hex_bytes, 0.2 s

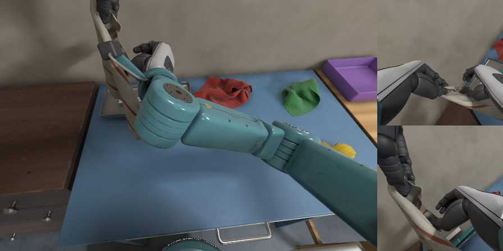R -121 224 342, -77 31 56, 59 0 81, 24, tips 15 28 124, 21 67 125, 4 66 125. L -131 121 308, -37 92 17, 3 19 -98, 0, tips 16 -41 125, 25 -49 125, 4 -45 125. Base. Head -6 54. Camera 1262, 0 81 58, 100 0 0

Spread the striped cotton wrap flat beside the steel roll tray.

802800862800800800BFC800800800800800800800800800800800800800800800FFF800800800800800800800800800800800800800800
